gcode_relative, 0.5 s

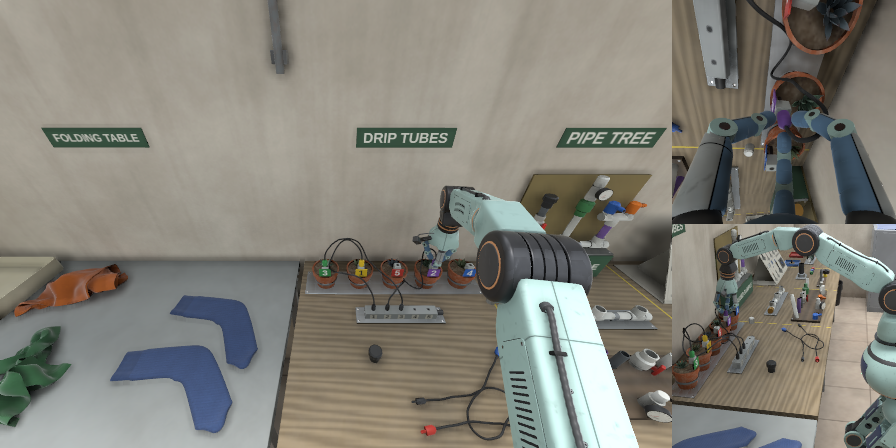R 672 -129 973, 13 -5 -99, 93 -34 14, 22, tips 0 -20 146, 16 9 146, -16 9 147. Base. Camera 60 210 1550, 82 0 -58, 0 -100 0

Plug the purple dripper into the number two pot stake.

G91 G1 X-16.9 Y3.6 Z52.8 A3.6 B-1.3 C-2.8 S23.1
